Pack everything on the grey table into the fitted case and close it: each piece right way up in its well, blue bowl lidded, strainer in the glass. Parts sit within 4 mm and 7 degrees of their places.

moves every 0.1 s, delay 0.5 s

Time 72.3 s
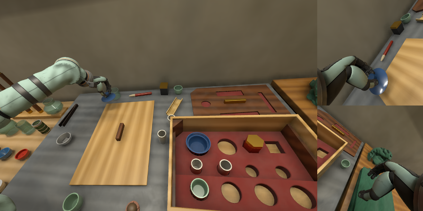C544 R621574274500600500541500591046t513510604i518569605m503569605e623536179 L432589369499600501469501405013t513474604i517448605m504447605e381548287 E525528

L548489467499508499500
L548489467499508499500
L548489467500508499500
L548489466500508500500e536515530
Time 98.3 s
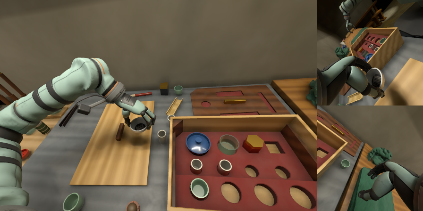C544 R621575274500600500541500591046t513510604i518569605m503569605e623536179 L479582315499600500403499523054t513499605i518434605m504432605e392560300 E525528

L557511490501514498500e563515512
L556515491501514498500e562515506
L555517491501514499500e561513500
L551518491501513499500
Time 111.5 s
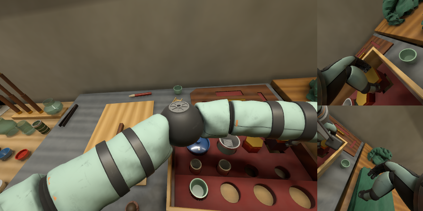C544 R620575274500600500541500591046t513510604i518569605m503569605e622536179 L580596305500600500491500400035t512485605i517437605m503437605e503555292 E525528

L499505499
L498506500
L498508499500500499500
L498508499
L498507499e501501498
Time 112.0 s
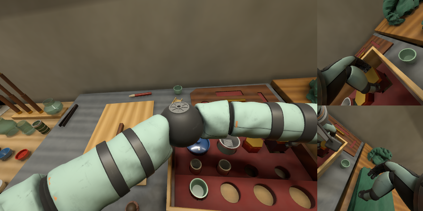C544 R620575274500600500541500591046t513510604i518569605m503569605e622536179 L580597305501600500492500400035t512485605i517437605m503437605e503556291 E525528

L498504499
hold
hold
hold
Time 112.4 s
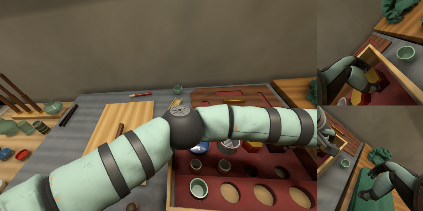C544 R620575274500600500541500591046t513510604i518569605m503569605e622536179 L580601305501600500492500400035t512485605i517437605m503437605e503559291 E525528

Lt501493499i500504500m500502500
Lt500499500i500500501m500500501
Lt500501500i500499500m500499500
Lt500502500i500499500m500499500
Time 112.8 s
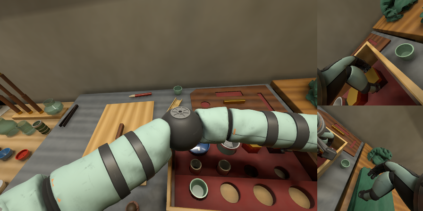C544 R620575275500600500541500591046t513510604i518569605m503569605e622536180 L581603305502600500492500400037t512485605i517436606m503436606e503559292 E525528

Lt500502500i500498499m500498499
Lt500503500i500497500m500497500
Lt500503500i500497500m500497500
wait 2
Li500499500
L498492500t501502500i500498500m500498500
L498481500i500498500
L498469500
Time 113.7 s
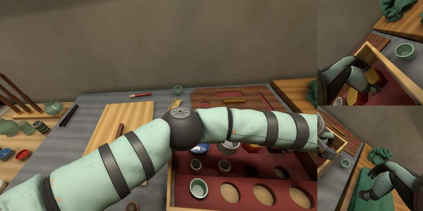C544 R620575275500600500541500591046t513510604i518569605m503569605e622536180 L581603305502600500492500400045t512490605i518432605m503432605e503559292 E525528

L497459501
L492460507500502501500t500505500i500494500m500495500
L485470516500504501500
L477482527500506500500i500496500
L469492537500508500500
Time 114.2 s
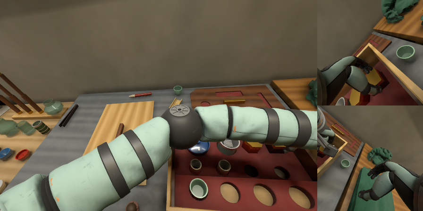C544 R620575275500600500541500591046t513510604i518569605m503569605e622536179 L580598305502600500492500400048t513491605i518431605m503430605e503555292 E525528

L464497543500510500500
L463498544500511500500
L463501544500510500500
L464506544500510500500
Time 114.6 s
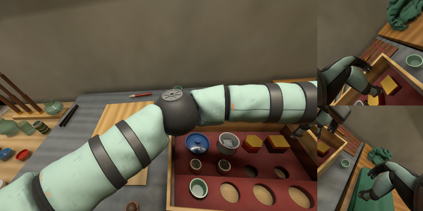C543 R620575275500600500541500591046t513510604i518569605m503569605e622537180 L576584311501600500488500401057t513495605i518425606m503426605e497550300 E525528

L464509544500510500500
L463511544500510500500
L463512543500510500500
L464512543500510500500
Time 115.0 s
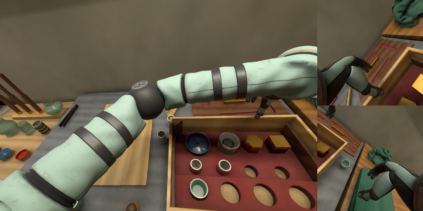C544 R620575274500600500541500591046t513510604i518569605m503569605e623536179 L561583330501600500473500404058t513496605i518425606m503425605e478554313 E525528

L464512544500510500500
L464512543500510500500
L464513543500510500500
L464513544501510500500
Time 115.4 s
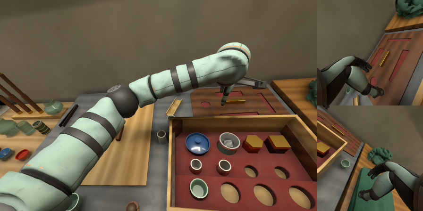C544 R620575274500600500541500591046t513510604i518569605m503569605e623536179 L543589352501600500456500410058t513496605i518425606m503425605e460560318 E525528

L465512542501510500500
L468511538501509500500
L474509531501508499500
L481507521501506500500
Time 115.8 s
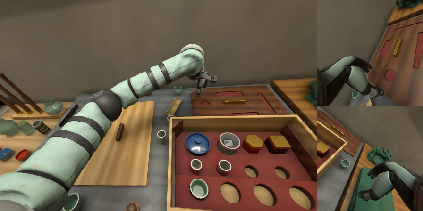C544 R620575274500600500541500591046t513510604i518569605m503569605e623536179 L528595372500600499443499418058t513496605i518425606m503425605e449564319 E525528

L489504511
L496501503
L499499499500500500500
hold
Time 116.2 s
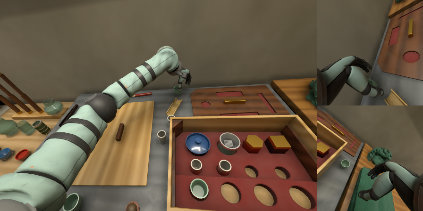C544 R620575274500600500541500591046t513510604i518569605m503569605e623536179 L515600388500600499433499426058t513496605i518425606m503425605e448565319 E525528

hold
L500506500501500500500t500496500i500504500m500503500
L500514501t500497500i500502500m500502500
L500516501t500499500
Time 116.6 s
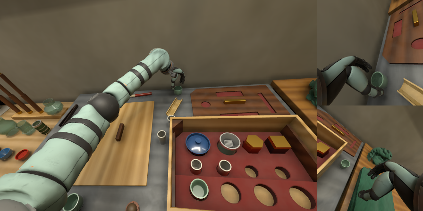C544 R620575274500600500541500591046t513510604i518569605m503569605e623536179 L511602393500600500430500429058t513496605i518425606m503425605e450565319 E525528

L499514499t500496500i500504500m500504500
L499507498m500505500
Li500504500m500505500
Lt500496500i500504500m500505500
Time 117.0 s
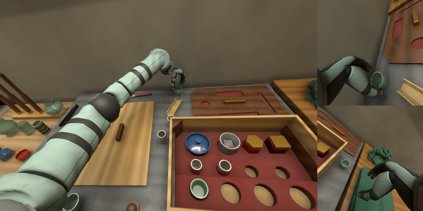C544 R620575274500600500541500591046t513510604i518569605m503569605e623536179 L512604393500600500430500429055t513495605i518427606m503427605e451566319 E525528

Lt500496500i500505500m500505500
Lt500496500i500505500m500505500
Lt500496500i500505500m500503500
Lt500501500i500506500m500500499
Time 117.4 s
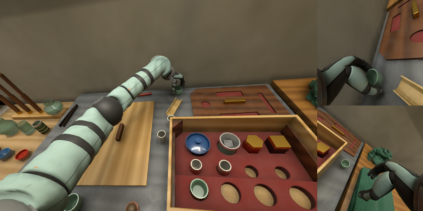C544 R620575274500600500541500591046t513510604i518569605m503569605e623536179 L512610393500600500430500429048t513491605i518431606m503431605e452568318 E525528

Lt500496499i500503499m500502499
Lt500490499i500505499m500504499
L499497498t500488499
L499489496
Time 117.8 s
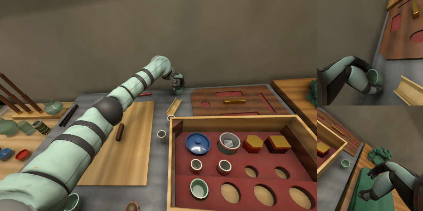C544 R620575274500600500541500591046t513510604i518569605m503569605e623536179 L512610393500600500430500429040t513488605i518436606m503436606e452568318 E525528

L501480492i500506499m501505499
L505476480e486494503
L509475468t501489498i500507499
L512476459t501487498i499507499
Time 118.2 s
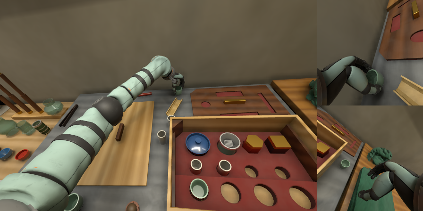C544 R620575274500600500541500591046t513510604i518569605m503569605e623536179 L512609393500600500430500429038t513488605i518437605m503436605e451568318 E525528

L514476452t501486498i499508499m500506499
L516476448
L517476447i500509498
L517476446
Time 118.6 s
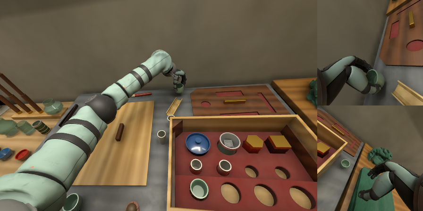C544 R620575274500600500541500591046t513510604i518569605m503569605e623536179 L515599383500600501430501429038t513487605i518437605m504437605e444565319 E525528

L517475446
L517475447
L517477446499501501500
L518480445
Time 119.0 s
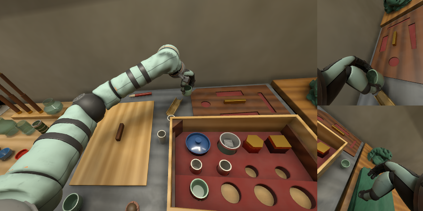C544 R620575274500600500541500591046t513510604i518569605m503569605e623536179 L522590364500600502430501429037t513487605i518438606m503437605e438563319 E525528

L519485444
L518492443t502485497
L518499442
L518505443
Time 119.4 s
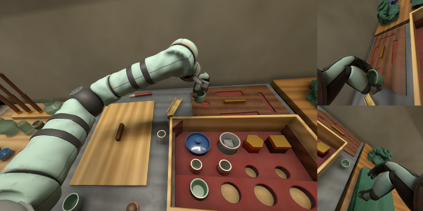C544 R620575274500600500541500591046t513510604i518569605m503569605e623536179 L530580340500600501430501429037t513488605i518438605m503437605e441556320 E525528

L518508443
L518509444
L517510444e541495488
L517510445e543496484
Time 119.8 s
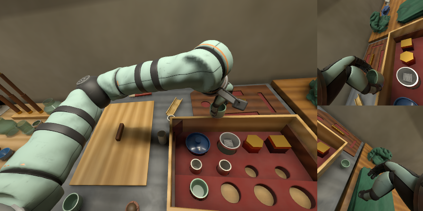C544 R620575274500600500541500591046t513510604i518569605m503569605e623536179 L538577315500600501430501429037t514487604i518438605m503437605e452549320 E525528

L516511448e542496481
L512514459e532502484
L508518472e522510488
L503520485e512516493
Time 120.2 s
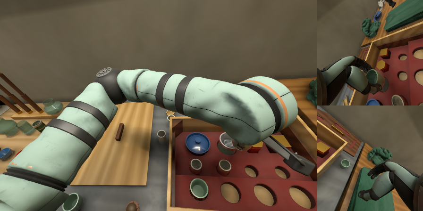C544 R620575274500600500541500591046t513510604i518569605m503569605e623536179 L547582290500600501429500429037t514487604i518438605m503437605e469545316 E525528

L500519495
L499511498
hold
Lt500486498m500506498
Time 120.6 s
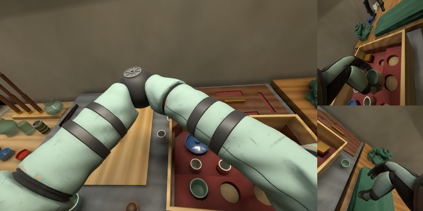C544 R620575274500600500541500591046t513510604i518569605m503569605e622536180 L553590272500600501429500429037t514487604i518438605m503437605e484545309 E525528

hold
L499498500501500500500
L499501501502500501500
L500503502503500502500
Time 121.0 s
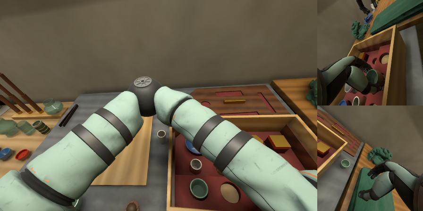C544 R620575274500600500541500591046t513510604i518569605m503569605e623536179 L553595271500600500429500429037t514487604i518438605m503437605e485549308 E525528

L500504501503500502500
L499505499
L499506499
L499507500
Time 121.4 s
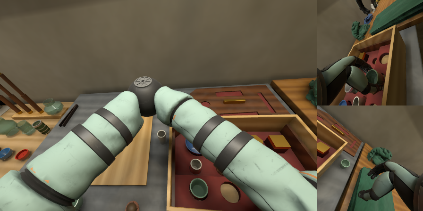C544 R620575274500600500541500591046t513510604i518569605m503569605e623536180 L554596271499600501429500429037t514488604i518438605m503437605e486549308 E525528

L498508500
L498507499
L499503499
hold
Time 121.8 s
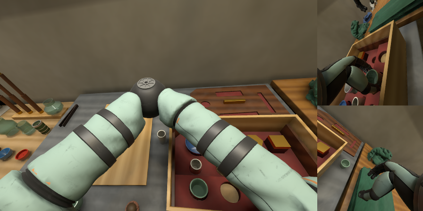C544 R620575274500600500541500591046t513510604i518569605m503569605e623536180 L554599272497600504429501429037t514488604i518438605m503437605e487550308 E525528

hold
Lt499489499i499506499m500505499
Lt500496500i500502500m500502500
Lt500501500i500499500m500499500
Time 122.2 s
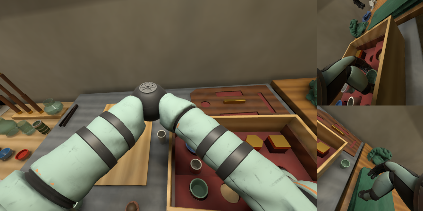C544 R620575274500600500541500591046t513510604i518569605m503569605e623536180 L554602272497600504429501429037t514488604i518438605m503437605e487553307 E525528

Li500499500m500499500
Lt500501500i500498500m500498500
Lt500502500i500498500m500497500
Lt500505500i500493500m500494500
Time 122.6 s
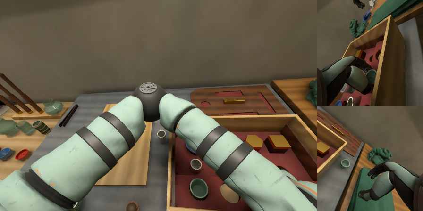C544 R620575274500600500541500591046t513510604i518569605m503569605e623536180 L554602272497600504429501429038t513488605i518438605m503437605e487553308 E525528

Lm500494500
Lt499501500
hold
L499497500t499500500i500498500m500498500
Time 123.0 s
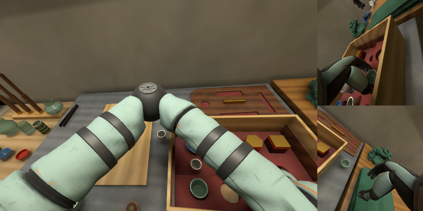C544 R620575274500600500541500591046t513510604i518569605m503569605e623536180 L554602272497600504429501429042t514490605i518435605m503435605e487553308 E525528

L499490500t500501500
L498481499499500499500
L498471499498500499500
L499464500e497480502
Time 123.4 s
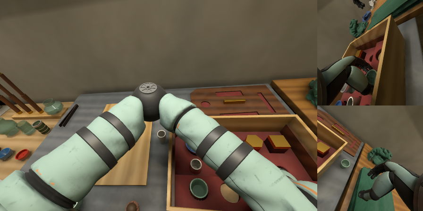C544 R620575274500600500541500591046t513510604i518569605m503569605e623536180 L554602272497600504429501429051t513493605i518429605m503429605e487553308 E525528

L499462500499500499500e497480501
L498465499499500499500e497482500
L498473499499500499500e497486500
L499482500499500499500
